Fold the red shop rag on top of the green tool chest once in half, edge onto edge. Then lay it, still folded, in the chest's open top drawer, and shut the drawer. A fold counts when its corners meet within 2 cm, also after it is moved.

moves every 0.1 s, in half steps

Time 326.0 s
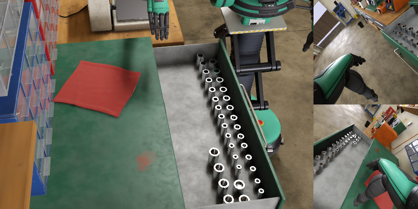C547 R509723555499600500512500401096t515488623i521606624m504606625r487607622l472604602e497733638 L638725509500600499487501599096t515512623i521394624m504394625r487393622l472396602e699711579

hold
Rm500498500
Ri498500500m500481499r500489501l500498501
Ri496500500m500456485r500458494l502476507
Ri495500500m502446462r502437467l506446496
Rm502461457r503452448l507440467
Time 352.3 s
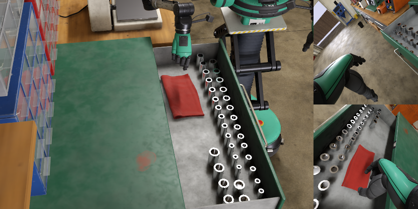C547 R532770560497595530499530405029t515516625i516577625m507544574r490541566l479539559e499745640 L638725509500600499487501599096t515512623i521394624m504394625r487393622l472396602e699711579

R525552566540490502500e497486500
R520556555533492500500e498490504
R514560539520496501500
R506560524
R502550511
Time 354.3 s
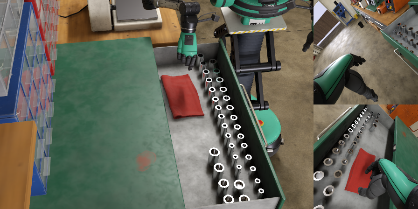C547 R537767555498598518496518402029t515516625i515578625m507544574r490541566l479539559e499744639 L638725509500600499487501599096t515512623i521394624m504394625r487393622l472396602e699711579

R500466449466508498500
R500476467476506497500
R499488484
R500496494
hold
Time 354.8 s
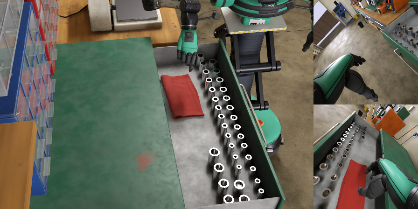C547 R537761546500600500492500400029t515516625i515578625m507544574r490541566l479539559e499745639 L638725509500600499487501599096t515512623i521394624m504394625r487393622l472396602e699711579

hold
R519500488t500502500i501497500
R541500471t500505500i501496500m500500499
R565500452t500502500i500498500m499500500
R579500442t500505500i500495500
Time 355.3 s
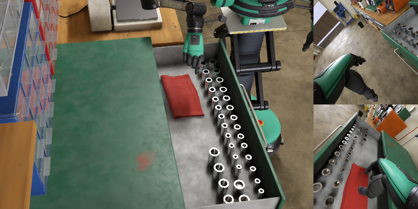C547 R544761541500600500492500400025t515519625i515575625m506544574r490541566l479539559e498737631 L638725509500600499487501599096t515512623i521394624m504394625r487393622l472396602e699711579

R588500436t500505500
R591500436t500507500i500493500
R591500436
R591498436t500507500i500493500e550412401
R591500434499500501500
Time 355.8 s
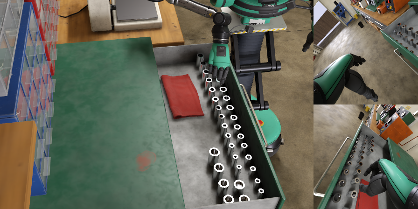C547 R567761524500600500492500400013t515527625i516567626m506543574r490541566l479539559e504711605 L638725509500600499487501599096t515512623i521394624m504394625r487393622l472396602e699711579

R591502434497500506500t500505500i500494500
R594502434494500511500t500505500i500495500
R595506435491498514500t500505499i500495499
R595508435491496517500t499502500i500498500
R591514439491496517500e604488427
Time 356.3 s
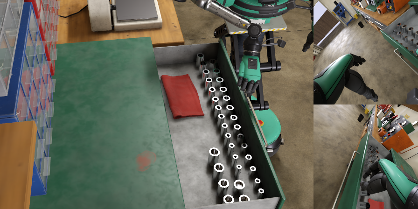C547 R590763507489599496493495400002t515535624i516559625m506544574r490541566l479539559e528697581 L638725509500600499487501599096t515512623i521394624m504394625r487393622l472396602e699711579

R569540451494498514500
R541572465494498508500
R509582481496500504500
R485574492
R470544497
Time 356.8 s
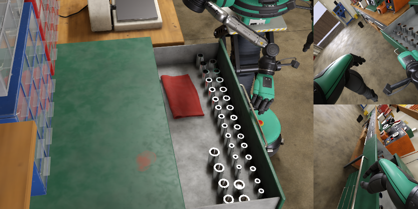C547 R599778498482598492495491401002t515534625i516559626m506544574r490541566l479539559e542701571 L638725509500600499487501599096t515512623i521394624m504394625r487393622l472396602e699711579

R463516498
R458500498
R455500498
R446500497
R435500497500502503500
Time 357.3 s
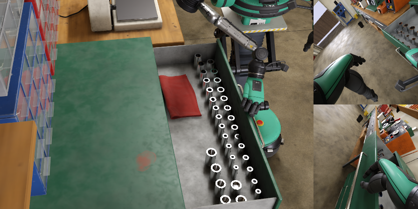C547 R590780498482598492496491401002t515534625i516559626m505544574r490541566l479539559e535702574 L639725509500600499487501599096t515512623i521394624m504394625r487393622l472396602e699711579

R422500498500502508500m501500500e459506523 L496500501
R409502498498504513500e455508528
R401502498496506514500 L499498501
R400502499496506514500m501500500
R400504499498504515500
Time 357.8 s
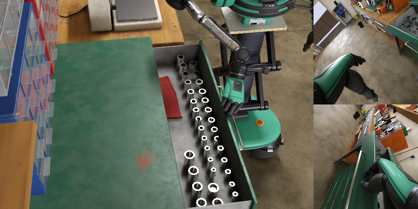C547 R568780497471595490495488401002t515534625i516559626m506544575r490541566l479539559e525703580 L638725509500600499487501599096t515512623i521394624m504394625r487393622l472396602e699711579

R400504499498504515500e470494530 L497500500
R400506499498504515500e475492528
R400506499498504515500m501499499
R398506498498506515500
R398504498498506515500m500499499
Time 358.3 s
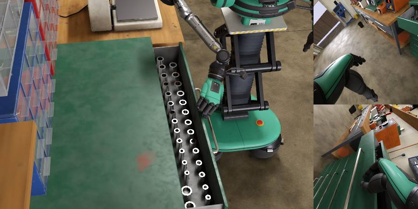C547 R545780496459590488496485401002t515534625i516559626m507543574r490541566l479539559e517703588 L638725509500600499487501599096t515512623i521394624m504394625r487393622l472396602e699711579

R402502499498504515500
R408502500498502515500i499501500m499500500 L499498501
R426500499499502511500
R445500499498502507500
R460500498
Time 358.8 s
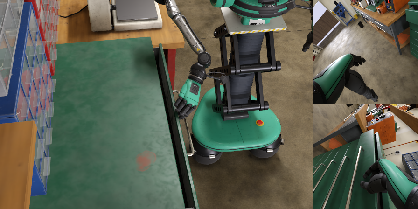C547 R524780496450586487495483402002t515534625i516560626m506543574r490541566l479539559e512706594 L638725509500600499487501599096t515512623i521394624m504394625r487393622l472396602e699711579

R467498500
R467498500
R469498501
R477500502
hold
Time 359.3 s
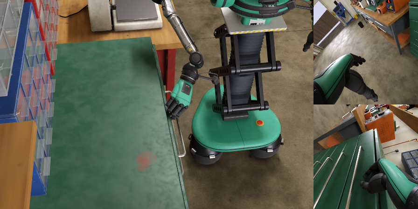C547 R517780496449585487495482402002t515534625i516559626m506543574r490541566l479539559e509708597 L638725509500600499487501599096t515512623i521394624m504394625r487393622l472396602e699711579

hold
hold
hold
hold
R493500498
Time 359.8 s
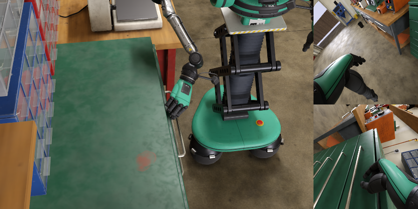C547 R517780496449585487495482402002t515534625i516559625m506543574r490541566l479539559e509708597 L638725509500600499487501599096t515512623i521394624m504394625r487393622l472396602e699711579

R489500499
R489500499
hold
hold
Ri498503501
R494500503t500498500i498506501 L499500501
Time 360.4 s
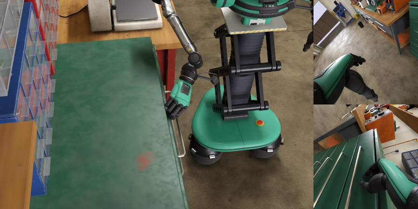C547 R517780495450585487496482402001t515534625i516557625m506543574r490541566l479539559e509708597 L638725509500600499487501599096t515512623i521394624m504394625r487393622l472396602e699711579

R514496506t500492499i497513500
R536486510t500487500i497520500
R562466514t501485500i499520499
R574446516t500490500i500509500 L500498500
R569428516i501501500
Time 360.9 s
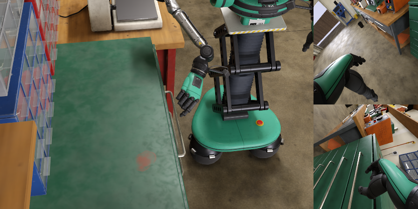C547 R529772498449585487495482402028t515518624i514579625m506543574r490541566l479539559e511704596 L638725509500600499487501599096t515512623i521394624m504394625r487393622l472396602e699711579

R554422515t500498500
R538434512
R524456508i500499500
R510478505 L499500501
hold
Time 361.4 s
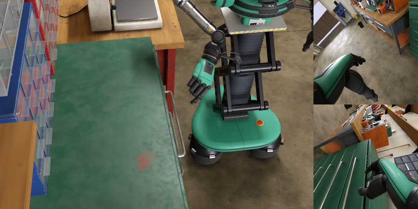C547 R536760501449585487495482402029t515517625i515577625m506543574r490541566l479539559e512699597 L638725509500600499487501599096t515512623i521394624m504394625r487393622l472396602e699711579

R500498500
hold
hold
R500500500
hold
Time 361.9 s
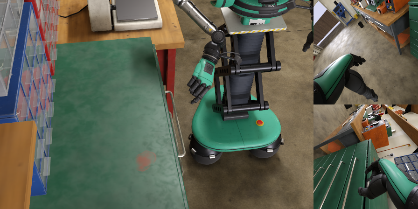C547 R536760501449585487495482402029t515517625i515577625m506543574r490541566l479539559e513699597 L638725509500600499487501599096t515512623i521394624m504394625r487393622l472396602e699711579

hold
hold
hold
hold
hold
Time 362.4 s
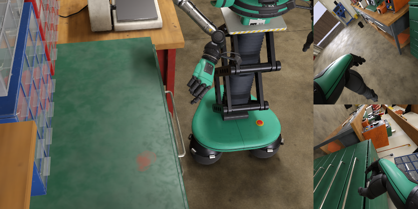C547 R536760501449585487495482402029t515517625i515577625m506543574r490541566l479539559e513699597 L638725509500600499487501599096t515512623i521394624m504394625r487393622l472396602e699711579

done
